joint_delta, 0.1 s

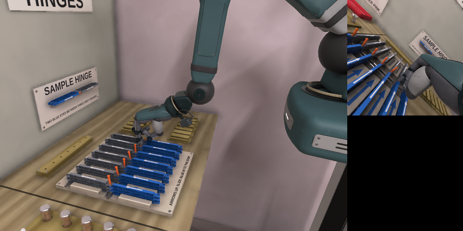R joints -13 43 133 -47 0, 526 121 51, 24 6 -97, 95 21 24, 0, tips 21 44 80, 17 48 124, 6 43 75. Torso joints 634. Base. Camera 215 647 414, 34 -85 -41, -92 -39 4

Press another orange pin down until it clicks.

R496473508519499500t500500500i499500501m500500500 B500500500
